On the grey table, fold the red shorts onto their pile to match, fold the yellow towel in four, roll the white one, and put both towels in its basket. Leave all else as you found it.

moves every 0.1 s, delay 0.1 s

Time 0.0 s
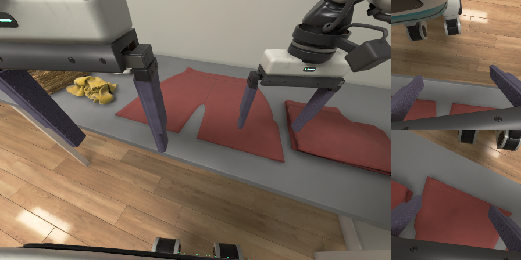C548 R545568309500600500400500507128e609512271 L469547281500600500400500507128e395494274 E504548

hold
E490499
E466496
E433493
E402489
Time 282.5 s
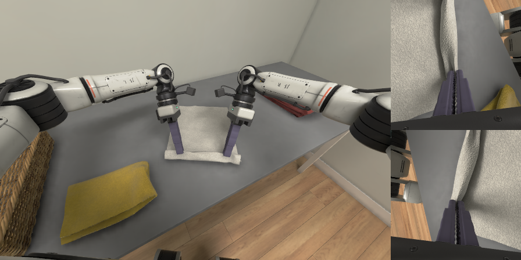C546 R527608319477583448502553585004e580543291 L486608322519583448498447415004e421543304 E506546

R500504508492500499500 L500503505491500500500
R500504505494500499500 L500503504493500501500
R501504501495500499500 L500503503496501501500
R500502502e469502498 L500503502497501500500
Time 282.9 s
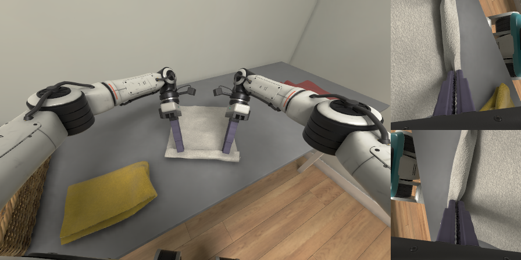C546 R527610323477575437502565576004e562548293 L486610324519575436498435424004e433548305 E506546

R500500502500500500500e483499501
Re496499501
hold
R500501500
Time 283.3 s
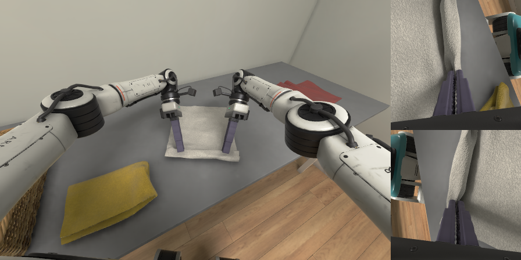C546 R527610323477573436502566575004e553548293 L486611325519573434498433426004e436549305 E506546

hold
hold
R500501498499500499510 L500500499499500500510
R500500497498500499508e493499500 L500499499499499500508
R500498500499500500515e490498499 L500499500500499500514
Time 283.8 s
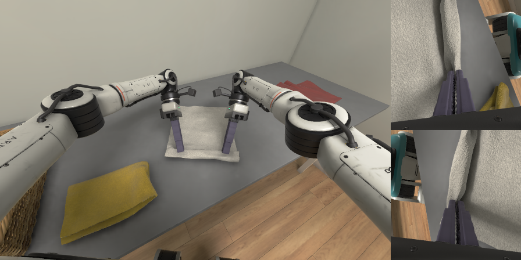C546 R526611322477573435502567574004e554549293 L486611325519573434498433426004e436549305 E506546

R501494507503500500500e495494501 L500495503503500500500
R501491512506500500509 L500490507505500500516
R502489512509500500500 L500488510509500500500
R501489511512500500503e536448500 L501489511512500499504
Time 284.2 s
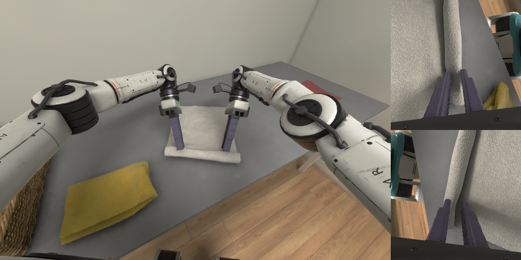C546 R527608326478576439502562578021e552545293 L486607327519576438498437422020e434547305 E506546

R500488508514501500500e537451496 L501489508513500499500
R499489505515500500504e535457492 L500489505514500500504
R500490502515500499500e534463488 L499490502515500500500
R500490499515500500504e533469487 L500491500515500499504
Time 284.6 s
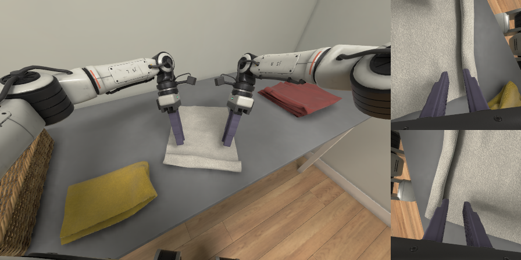C546 R527603329479588457503544590028e567524292 L486603330519588456498456410028e424540304 E506546

R500492496514500500500e531476486 L500493498513500499500
R500494494512500500503e528482486 L500494496512500499503
R500496493511500500500e524486487 L500496494511500500500
R500497492510500500500e520488488 L500497493509500500500
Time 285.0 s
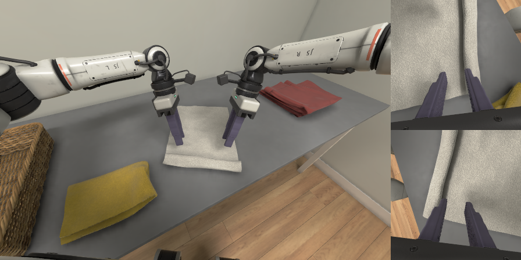C546 R527600327479595477503525597035e581512286 L486600329520595475497475403035e413534301 E506546

R500498492507500500500e515491490 L500498493507500499500
R499499494505500500500 L500499495505500499500
R500500496 L500500496503500500500
L500500498
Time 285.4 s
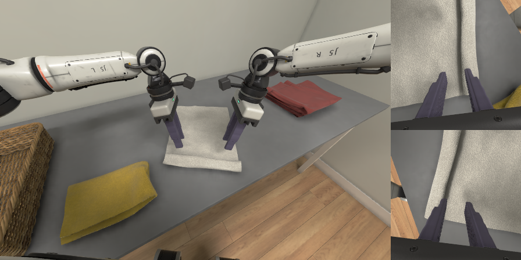C546 R527599324479597487503514599035e588508281 L486599326521597485497486401035e407532299 E506546

R500500500500500500500
hold
hold
R501500502500502499500 L500500503500498500500
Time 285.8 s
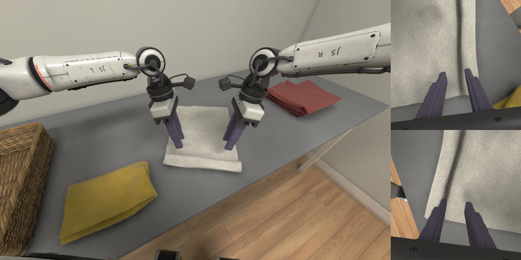C546 R527599324479597487503514599035e588507281 L486599326520597486497486401035e406532298 E506546

R501499506501504498500 L499499507502496502500
R501497510503507497500 L499497511503493503500
R502496514504510496503e498499500 L499496514504491503503
R503496517505512496500e497500502 L498496517505488504500
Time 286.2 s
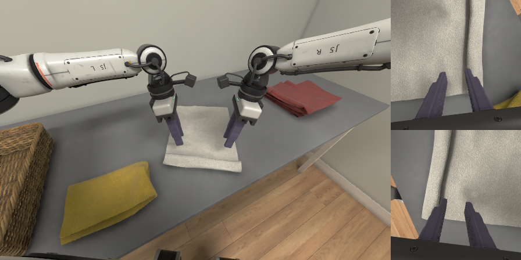C546 R527598327482598492512511599035e587506281 L485598330519598490506489401035e407530299 E506546

R503497520505513495500 L498496520506486505500
R503496521506514495500 L498496522507486504500
R502496522506515496500e493499502 L498497523506485504500
R503497522506515496500e494502503 L498497523506485504500
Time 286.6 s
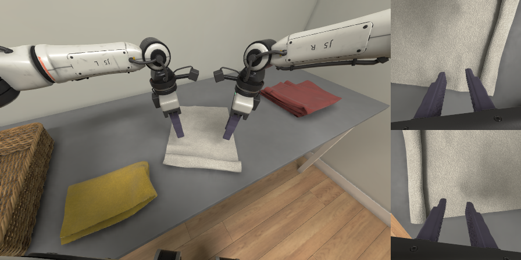C546 R528596336488599503533501595038e584504281 L484597339513599503527499404038e410527299 E506546

R503499522506515497500e492502504 L498497523506485503500
R502498523506516497500e492503504 L498498523506485502500
R502498523505516498500e491504505 L498499523506484502500
R503499523505515499500 L498499523505484501500
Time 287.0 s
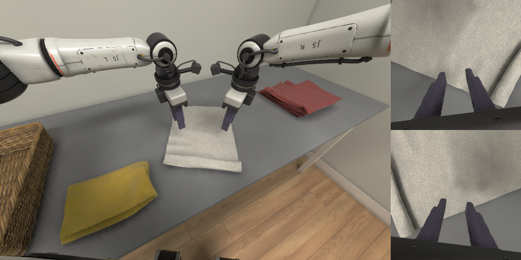C546 R529595346495599513554492583038e581506283 L484595349507599513549508413038e415525301 E506546

R503500523505515499500 L498499523505485500500
R502500523505516500500e493507505 L498500523505485500500e511496502
R502499523506516501500e495509505 L499500523505484499500
R503500523506515502500 L500499524505484498500
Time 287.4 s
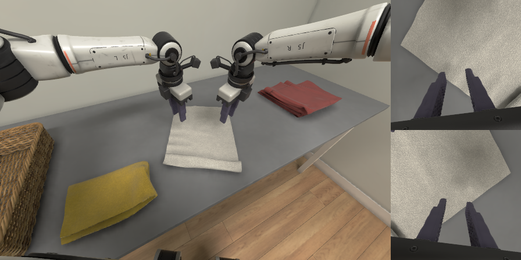C546 R531595356499598521573486567038e576508285 L483595359502598521568514428038e419524302 E506546

R501500523505515503500 L499500523505485497500
R501501524505515504500 L499501523505485496500
R501502523506514504500 L499502523506485495500
R501503522507514505500e499509504 L500503522506486494500
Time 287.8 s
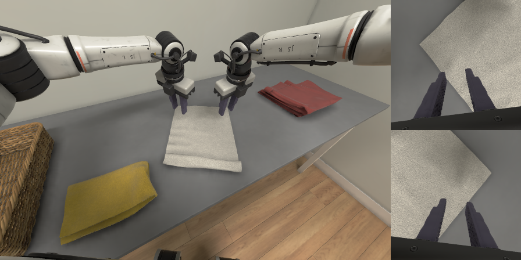C546 R531595367500596528587486547038e573511287 L482595370501596529584515448038e423524303 E506546

R500503522508514505500e501511504 L500504521506487494500
R501505522507514505500e498510503 L500505521507487494500
R500506522507513506500e494507503 L500506521507487494500
R501507522508513506500e496509503 L499507522507486494500
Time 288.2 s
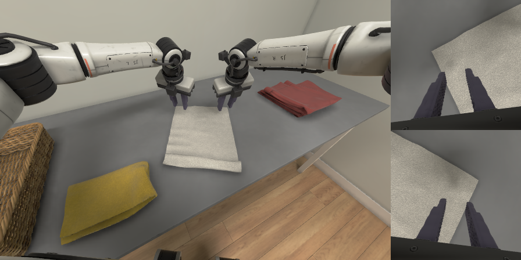C546 R532598378500592539597490523038e570517290 L482598380503592539595509471038e425527304 E506546

R501508522508513506500e498514504 L500509522507486494500
R501511521507513506500e496516505 L500511521507488494500
R501514521507512505500 L500514520507489494500
R500519517505508504500 L499519517505491496500
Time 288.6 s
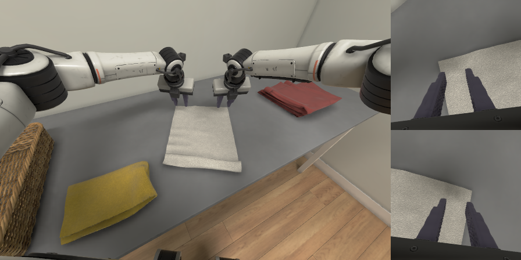C546 R532603387501587549600497503038e568523292 L482603390503587549600502491038e428532305 E506546

R501524512503504502500 L499524512503495498500
R501523507e496520503 L500523507
R500517503501501500500e500518502 L500517503501500500500
R500510500e501508500 L500509500
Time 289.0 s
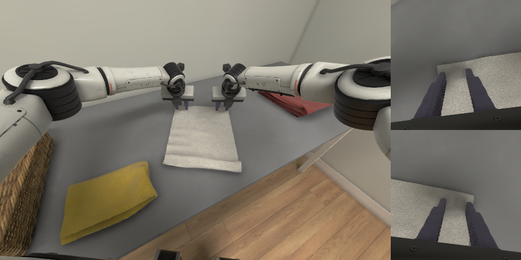C546 R532611391501586551600499499038e566530293 L482611393502586551600501496038e430537305 E506546

hold
L500501500
hold
hold
hold
